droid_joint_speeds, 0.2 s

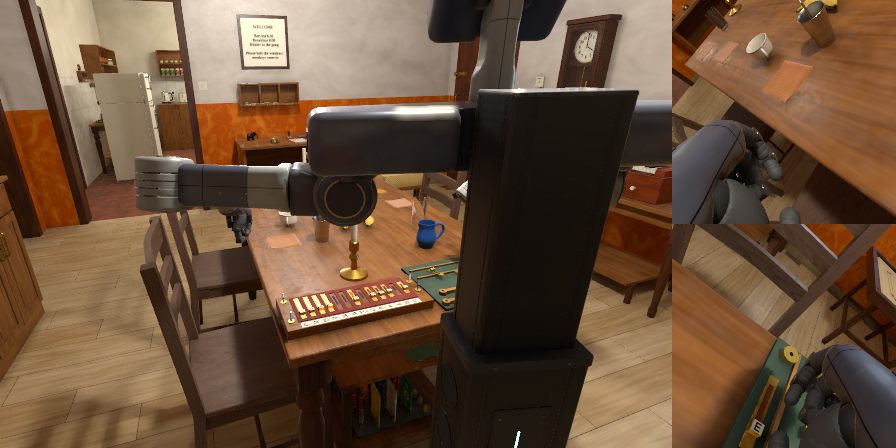R joints 18 57 -44 39 -1 -84 86, 650 -346 816, 0 0 -100, 26 -97 0, 13, tips 17 27 106, 17 67 108, 6 43 74, -10 40 66, -21 39 59. L joints 83 92 -104 82 105 -40 -17, 501 467 933, 0 0 -100, -99 16 0, 14, tips 18 -26 107, 17 -67 108, 7 -44 74, -10 -40 66, -21 -39 59. Torso joints 576. Base. Camera -535 271 1375, 93 -6 -36, -7 -100 -1

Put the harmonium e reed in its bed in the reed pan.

[-0.05, -0.02, 0.01, -0.19, -0.02, 0.18, 0.06, 0.86, 0.000, 0.000, 0.000, 0.000, 0.000, 0.000, 0.000, 0.000, 0.000, 0.000, 0.000, 0.000, 0.000, 0.000, 0.000, 0.00, 0.00, 0.00, 0.00, 0.00, 0.00, 0.00, 0.86, 0.000, 0.000, 0.000, 0.000, 0.000, 0.000, 0.000, 0.000, 0.000, 0.000, 0.000, 0.000, 0.000, 0.000, 0.000, 0.000, 0.000, 0.000, 0.00]
